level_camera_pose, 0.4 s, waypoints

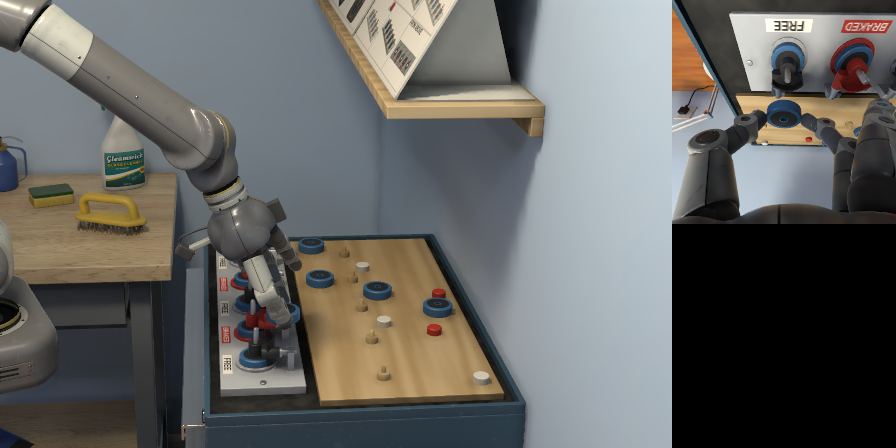R -68 685 1481, 41 91 3, -7 0 100, 45, tips 0 -36 176, 30 113 166, 0 33 178, -30 115 165. Base. Camera 799, 1 35 94, 100 -2 0
R483671620541591503493500600045t500500500i500500500m500500500r500500500 B500500500

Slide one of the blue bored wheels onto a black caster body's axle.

R474672620541591505489500599030t500505499i500497503m500493499r500491506
